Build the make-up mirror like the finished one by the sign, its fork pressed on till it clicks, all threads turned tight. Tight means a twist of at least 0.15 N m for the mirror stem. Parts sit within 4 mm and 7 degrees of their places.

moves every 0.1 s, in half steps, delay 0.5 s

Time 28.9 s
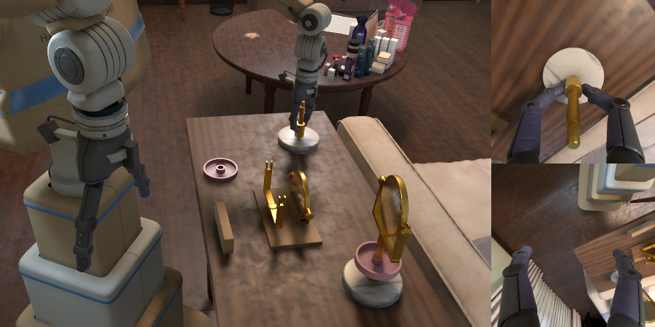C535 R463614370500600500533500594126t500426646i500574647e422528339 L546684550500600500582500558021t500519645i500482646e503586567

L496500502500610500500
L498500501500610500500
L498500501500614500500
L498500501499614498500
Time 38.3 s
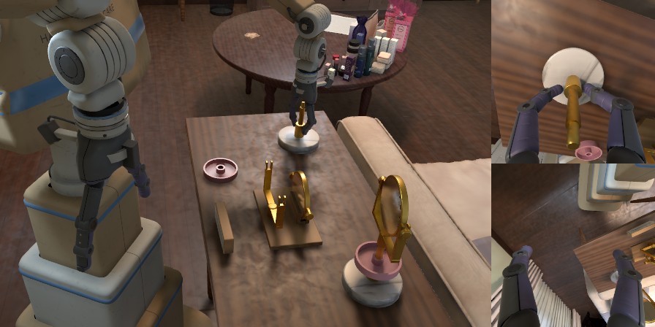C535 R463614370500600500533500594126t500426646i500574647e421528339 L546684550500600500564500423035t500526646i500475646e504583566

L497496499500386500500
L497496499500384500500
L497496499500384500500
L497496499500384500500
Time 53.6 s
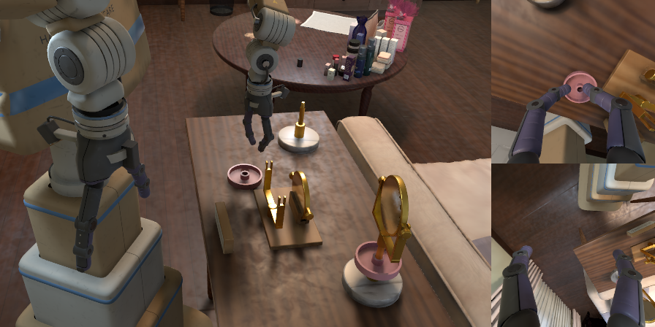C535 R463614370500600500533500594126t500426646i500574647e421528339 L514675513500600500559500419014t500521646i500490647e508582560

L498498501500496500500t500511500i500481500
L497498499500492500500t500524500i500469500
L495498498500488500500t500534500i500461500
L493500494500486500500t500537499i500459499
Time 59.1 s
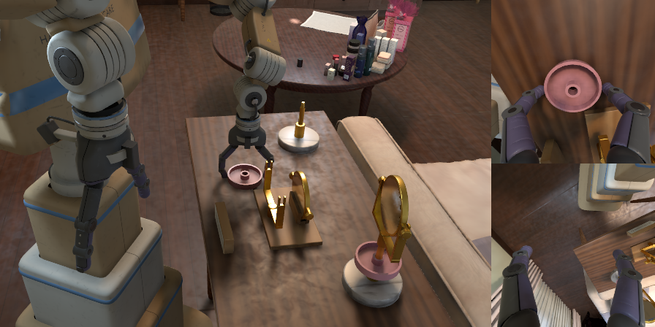C535 R463614370500600500533500594126t500426646i500574647e421528339 L508694504500600500600500503089t500554646i500448646e506596550

L498478501500498500500t500482499i500528497
L502458504500494500500t500480499i500528497
L511434517500482500500
L524420531500474500500e508448536
L536412545500466500500e508432544
L544416553500462500500e504426546
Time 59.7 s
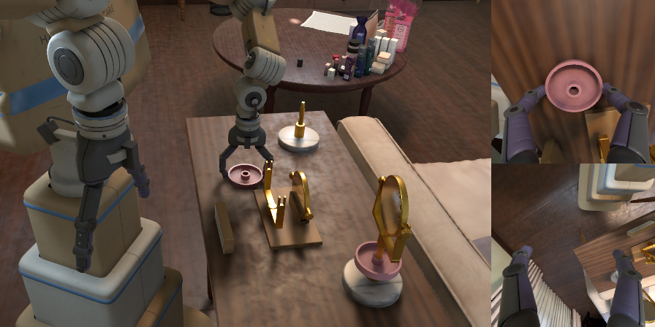C535 R463614370500600500533500594126t500426646i500574647e421528339 L508694504500600500600500503084t500552646i500452647e507595550

L546426557501460502500e499428544
L546432557501460502500e493438540
L546434557500458500500e489440537
L546436557500460500500e486450534
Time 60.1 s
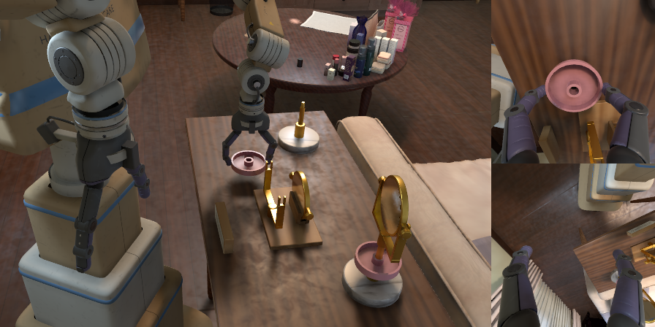C535 R463614370500600500533500594126t500426646i500574647e421528339 L512678510500600500598500520084t500552646i500452647e508585557

L549440560500460500500e486452530
Re502500499 L552446563500460500500e488454522
L554452566502460499500e488460518
L555462570502460499500e490468513
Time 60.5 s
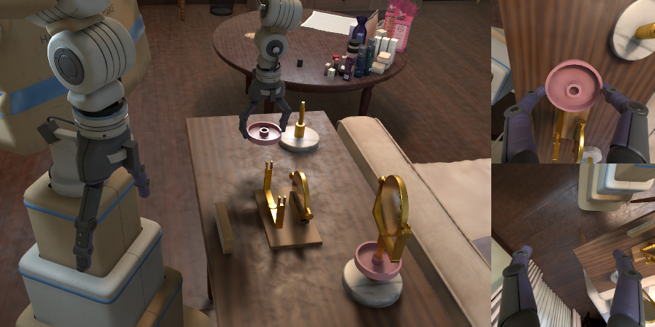C535 R463614370500600500533500594126t500426646i500574647e421528339 L522664521500600500588500547084t500552646i500452647e506572567

L559482573502462499500e497480503
L558502571500466500500
L542524554502474499500
L526538537502480499500
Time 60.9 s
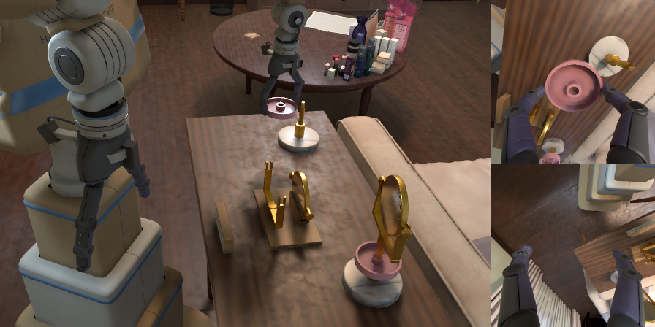C535 R463614370500600500533500594126t500426646i500574647e421528339 L532654533500600499573501568083t500552646i500452647e503562573

L511534515502488499500
L502526504
L497512499
hold
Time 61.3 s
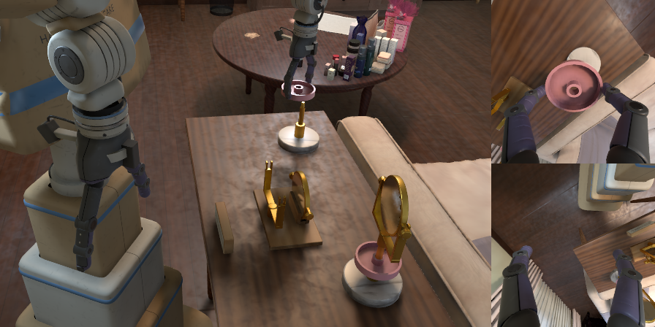C535 R463614370500600500533500594126t500426646i500574647e421528339 L544652547499600499553501585083t500552646i500452647e502561574

L497498499
hold
hold
hold
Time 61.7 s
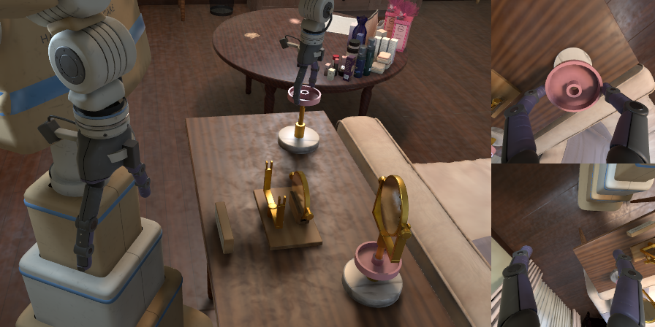C535 R463614370500600500533500594126t500426646i500574647e421528339 L546659551499600500547501588083t500552646i500452647e503564572

hold
hold
L497494497
hold
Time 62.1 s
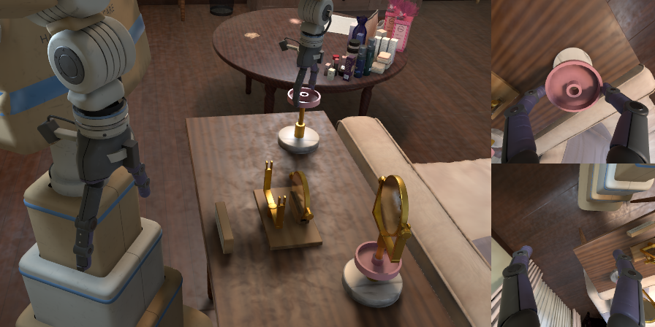C535 R463614370500600500533500594126t500426646i500574647e421528339 L546660551500600500547500588083t500552646i500452647e504564572

L497494497
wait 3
L497498497
L496500495
L496502495501500497500
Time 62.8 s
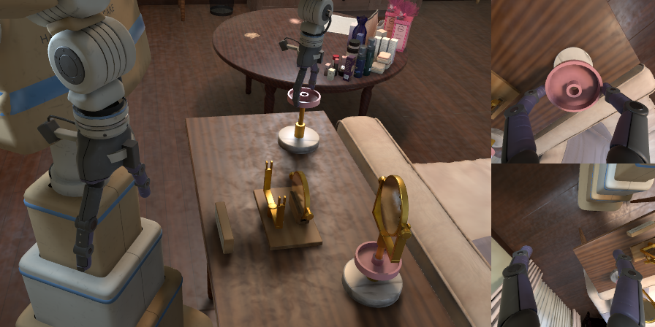C535 R463614370500600500533500594126t500426646i500574647e421528339 L546659550500600500547500588083t500552646i500452647e504564572

L497504499
L496506500
L496506500
L497506499
L497506499
L497506499
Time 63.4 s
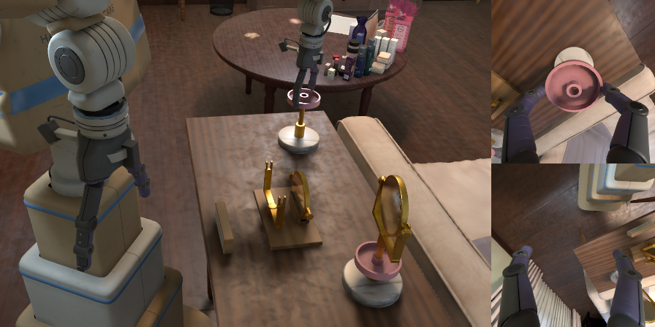C535 R463614370500600500533500594126t500426646i500574647e421528339 L546660550501600500547499588083t500552646i500452647e503565572

L497506499
L498506501
L498506501
L497506499
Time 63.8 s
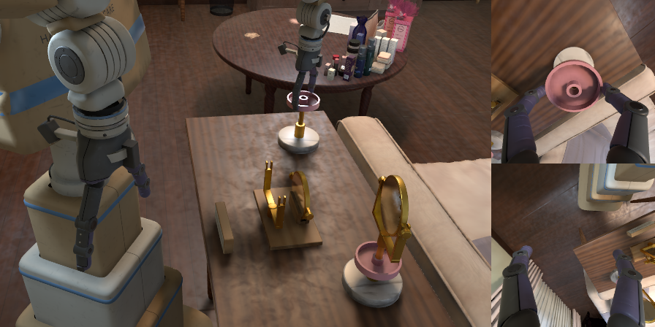C535 R463614370500600500533500594126t500426646i500574647e421528339 L546662550501600500547499588083t500552646i500452647e504566572

L497506499
hold
hold
hold
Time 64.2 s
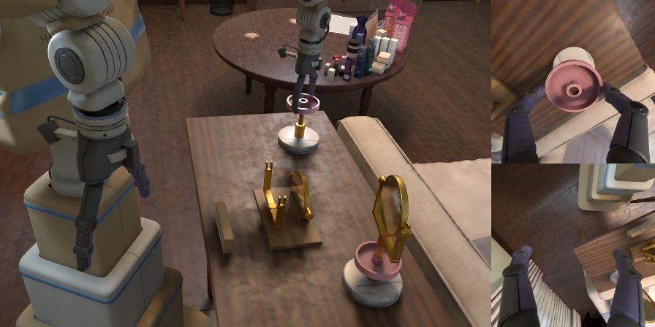C535 R463614370500600500533500594126t500426646i500574647e421528339 L546665550501600500547499588083t500552646i500452647e504567571

L496514500
L496532500
L497544499
L497546499
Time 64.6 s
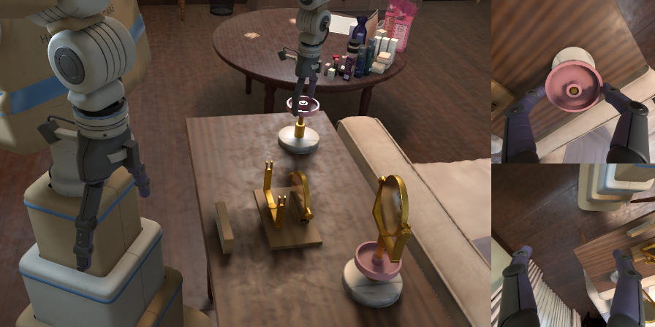C535 R463614370500600500533500594126t500426646i500574647e421528339 L546666550501600500547499588083t500552646i500452647e504567571

L497536499
L497522499
L497508499
hold
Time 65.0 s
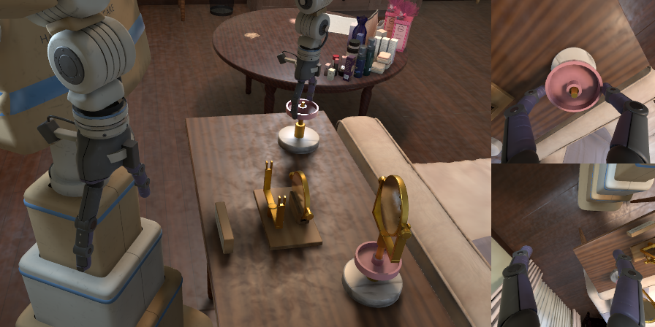C535 R463614370500600500533500594126t500426646i500574647e421528339 L546672550500600500547499588083t500552646i500452647e505571569

L497496499
hold
Lt500485499i500521498
L497496499500498500500t500495500i500507500
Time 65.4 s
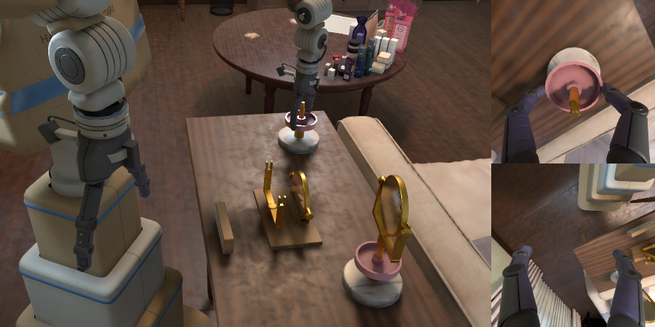C535 R463614370500600500533500594126t500426646i500574647e421528339 L546678550500600500547499588083t500552646i500452647e506574567

Lt500501500i500499500
L497496499500498500500t500503500i500497500
Lt500505500i500495500
L496488500t500507500i500491500
L496476500t500505500i500493500
L498462501t500502500i500496500
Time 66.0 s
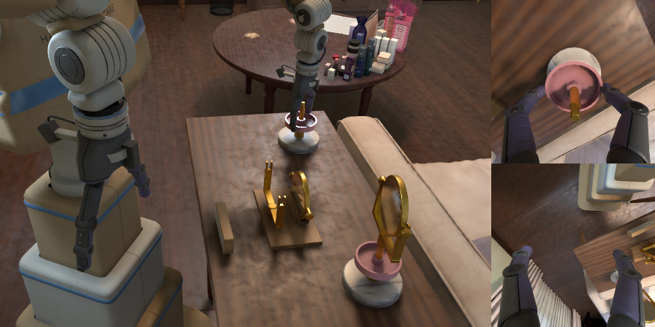C535 R463614370500600500533500594126t500426646i500574647e421528339 L546678550501600500546500589085t500552646i500451647e506574567

L498456501t500499500
L497468499
hold
hold
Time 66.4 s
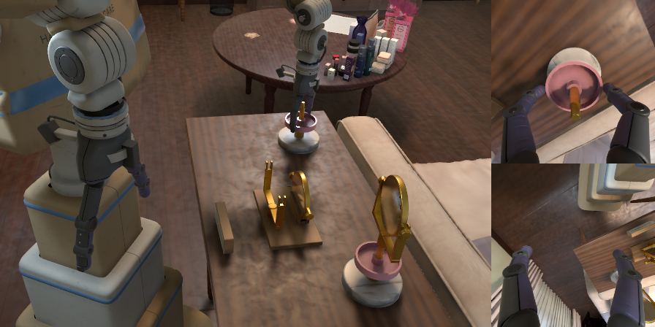C535 R463614370500600500533500594126t500426646i500574647e421528339 L546677550501600500546500589100t500560646i500443647e505573568

hold
L512490486500504500500t500488500i500511500
L524482470502508499500
L525470442504516498500t500490500i500511500
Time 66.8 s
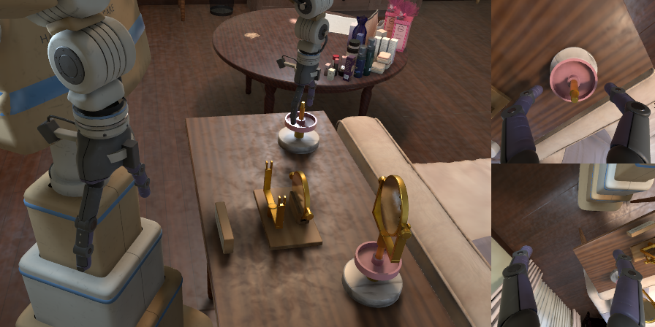C535 R463614370500600500533500594126t500426646i500574647e421528339 L546671550501600500546499589100t500559646i500442647e505570570

L516464419504522498500t500495500i500511500
L499460400505528496500t500497500i500511500
L481462393505532496500t500496500i500511500
L469466396505534496500t500494500i500512500e522474445
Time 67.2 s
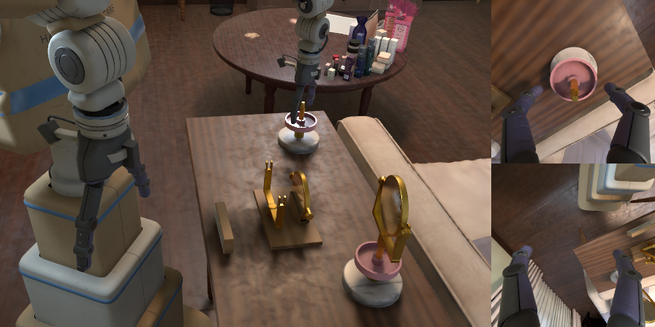C535 R463614370500600500533500594126t500426646i500574647e421528339 L548670548501600500547500588090t500553646i500447647e507570567

L464470398505534496500t500492500i500512500e521478441
L460472400505534496500t500489500i500511500
L458476400505534496500t500488500i500506500
L456480401503534497500t500489500i500504500
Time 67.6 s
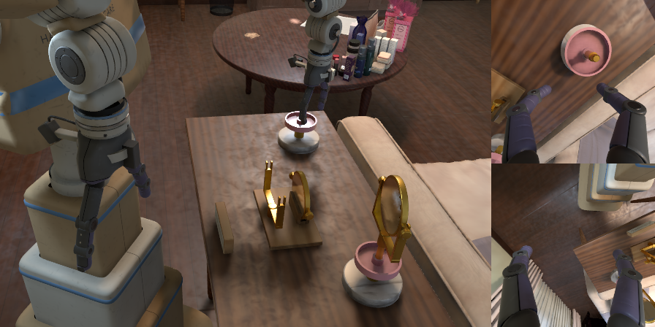C535 R463614370500600500533500594126t500426646i500574647e421528339 L550662528503600503564495577067t500545646i500461647e512567557

L454484400502534495500t500496499i500508498
L449490400502534495500t500496500i500501500
L447496401502532495500
L448504402502532495500e498500408
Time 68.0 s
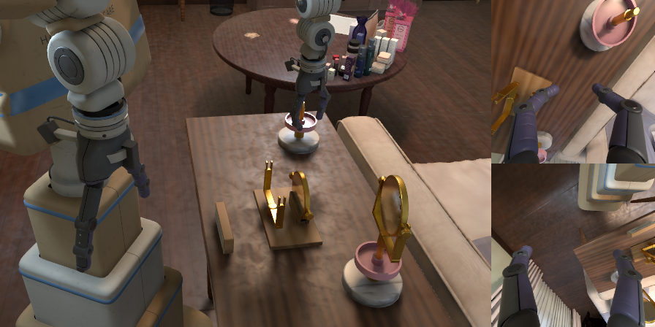C535 R463614370500600500533500594126t500426646i500574647e421528339 L544658510507600505578491561046t500535646i500473647e515563545

L451510410500528496500
L460512426501522497500i500499500
L466514440499516498500
L477510460499510498500
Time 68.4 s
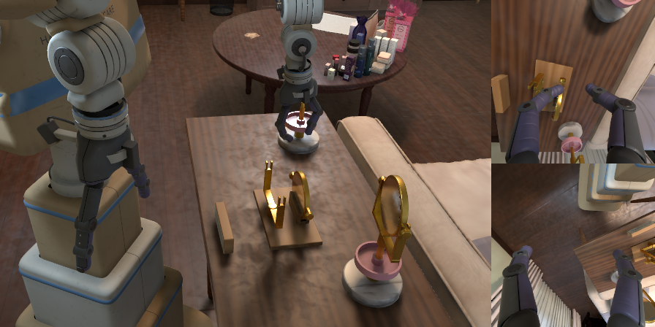C535 R463614370500600500533500594126t500426646i500574647e421528339 L535655489512599505591487540033t500527646i500477646e517562529

L485508476499506498500
L494504490499504498500
hold
hold
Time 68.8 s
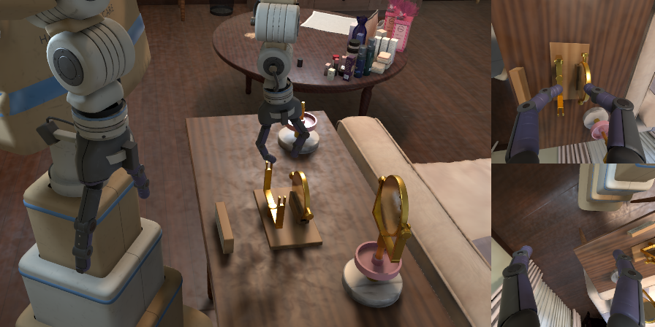C535 R463614370500600500533500594126t500426646i500574647e421528339 L526658471516599504596484522034t500526646i500475647e515564513

hold
hold
hold
L500498506
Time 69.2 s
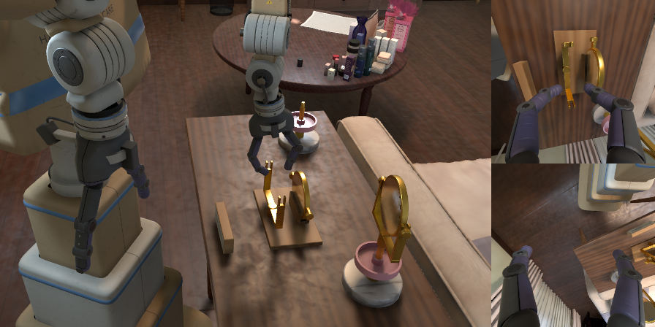C535 R463614370500600500533500594126t500426646i500574647e421528339 L523660466517598504597482518034t500526646i500475647e514565510

hold
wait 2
L497514503
L497532503
L497554503
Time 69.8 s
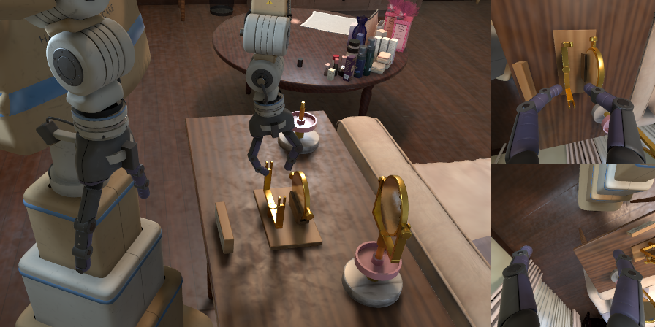C535 R463614370500600500533500594126t500426646i500574647e421528339 L524660466517598503597482518034t500526646i500475647e514565510

L499568503
L499576503
L499574503
L497566503
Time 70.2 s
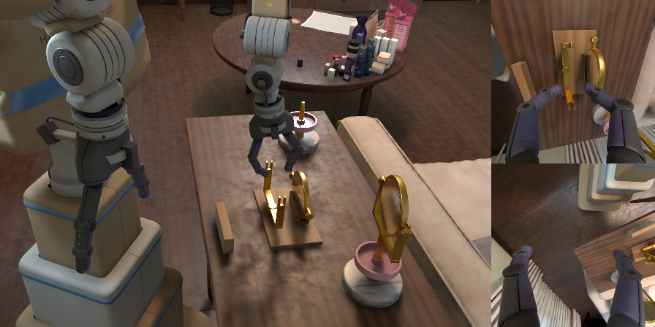C535 R463614370500600500533500594126t500426646i500574647e421528339 L524665466517598503597483518034t500526646i500475647e514568510

L497552503
L499536503
L499522503
L499508503
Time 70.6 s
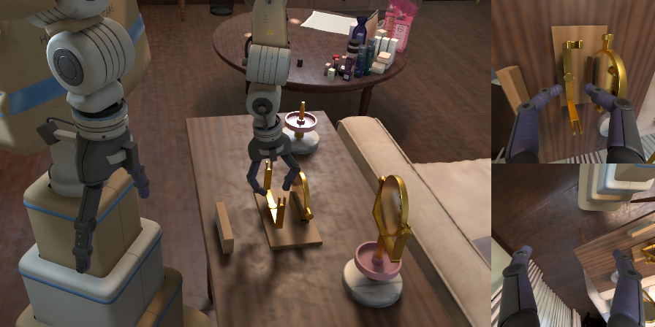C535 R463614370500600500533500594126t500426646i500574647e421528339 L524680466517598504597483518034t500526646i500475647e512578507

L499502503
hold
hold
hold
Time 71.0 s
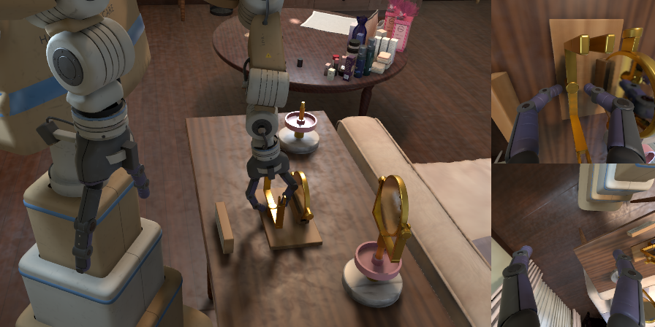C535 R463614370500600500533500594126t500426646i500574647e421528339 L524687466517598504597483518034t500526646i500475647e510584506

L496500502t500494500i500506500
L497502503
Lt500494500
Lt500494500i500506500
Lt500495500i500506500
Lt500497500i500503500
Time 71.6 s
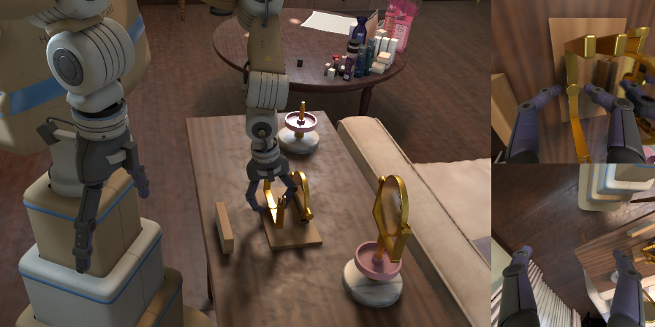C535 R463614370500600500533500594126t500426646i500574647e421528339 L524688466517598503597482518034t500525646i500475647e510585506

Lt500483492i500525488
Lt500468480i500545469
Lt500458469i500555450
L498494501t500460471i500554451
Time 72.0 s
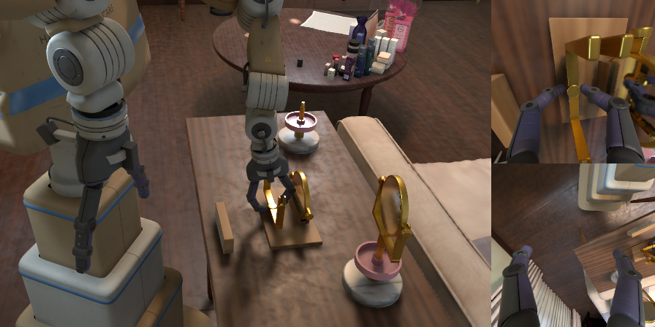C535 R463614370500600500533500594126t500426646i500574647e421528339 L524689467517598503597482518020t500518646i500481647e509585506

L498478501i500555451
L497458503
L495438513498502501500t500464475i500554454e519454520
L494426526499506503500t500468480i500550462
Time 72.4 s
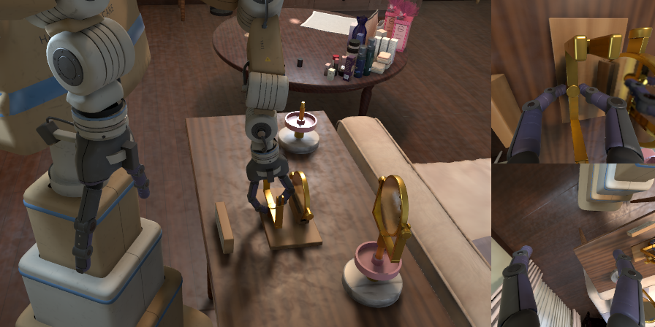C535 R463614370500600500533500594126t500426646i500574647e421528339 L524689467517598503597482518015t500515645i500483646e509585506

L495420550502508504500t500467479i500551460
L500420572502510504500t500463475i500554453
L507428588500512504500t500462473i500556450
L514434594500512504500
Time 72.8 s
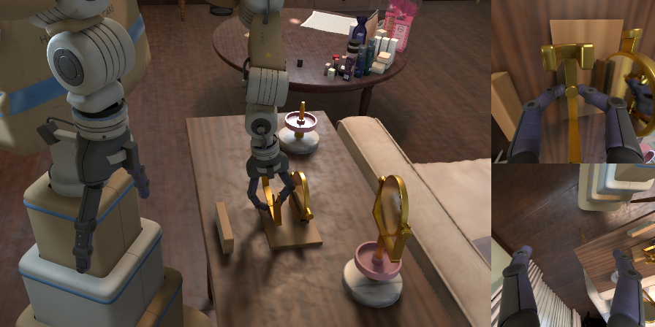C535 R463614370500600500533500594126t500426646i500574647e421528339 L523683467517598503597482518014t500513644i500483646e512580508

L520440598500512504500
L522444599500514506500e491454603
L527450601500514506500e482458603
L528456599502514504500
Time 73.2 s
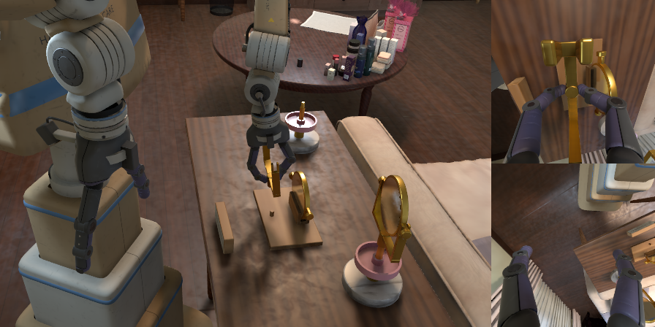C535 R463614370500600500533500594126t500426646i500574647e421528339 L523668477516599502598484512014t500513644i500483646e516568524

L531460600502514504500
L534464603502514506500
L536470602502514506500
L536474602502514504500
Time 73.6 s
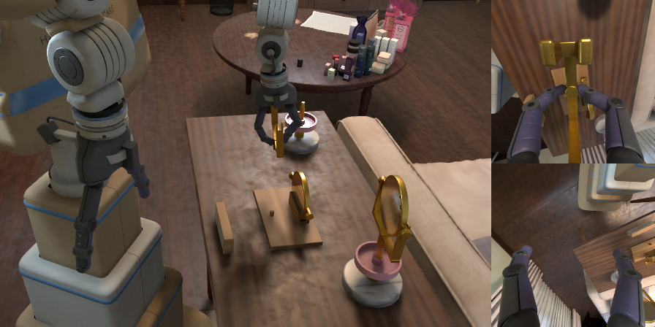C535 R463614370500600500533500594126t500426646i500574647e421528339 L527656497513599500599487502014t500513644i500483646e515558546

L537484604501514502500
L538494601502514504500e475502539
L535508594502512504500e485502521
L532522582501510502500
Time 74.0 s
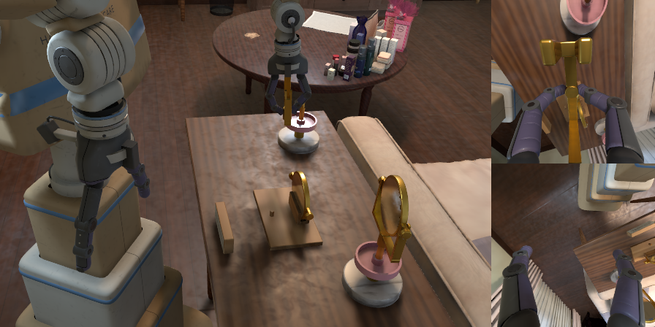C535 R463614370500600500533500594126t500426646i500574647e421528339 L535648521509600499599491491014t500513644i500483646e507555565

L521536561502508499500
L510540535502506499500e503530501
L502532514
L499522503
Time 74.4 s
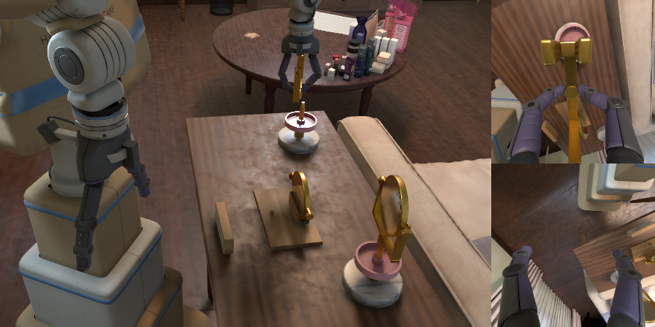C535 R463614370500600500533500594126t500426646i500574647e421528339 L543647542505600498598494482014t500513644i500483646e501555574

L498508496
L497502497
Lt500463474i500556449
hold
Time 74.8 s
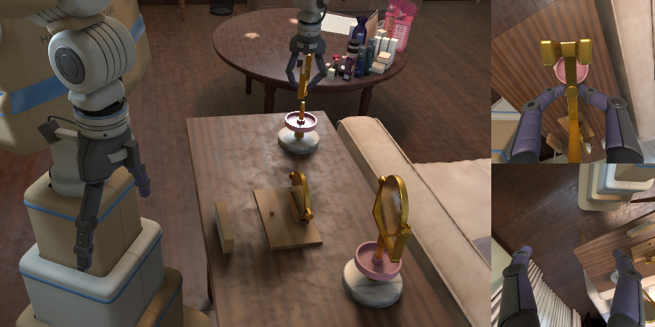C535 R463614370500600500533500594126t500426646i500574647e421528339 L546656551504600498597495478014t500513644i500483646e501560576

L497496499
hold
hold
hold
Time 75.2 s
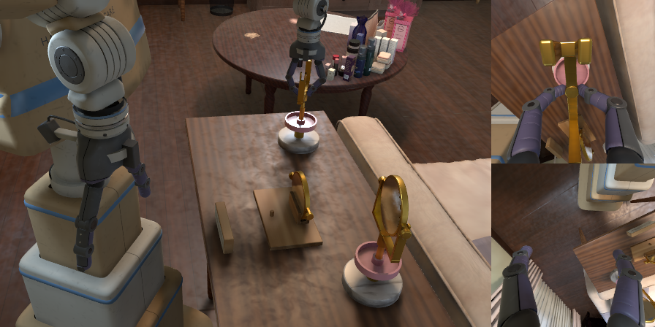C535 R463614370500600500533500594126t500426646i500574647e421528339 L546657551505600499597495478014t500513644i500483646e501561575

hold
L496496495
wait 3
L497496499501500502500
L499498498502500504500
L501500497502500504500
L501504497
L497508499
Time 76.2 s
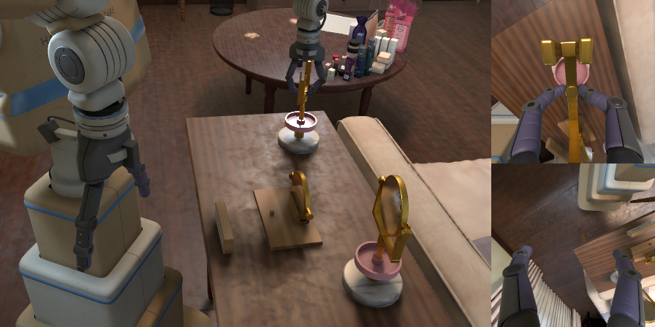C535 R463614370500600500533500594126t500426646i500574647e421528339 L546657550505600499597495478014t500513644i500483646e501561575

L496508500
L497508499
L498496501
Lt500464476i500555449
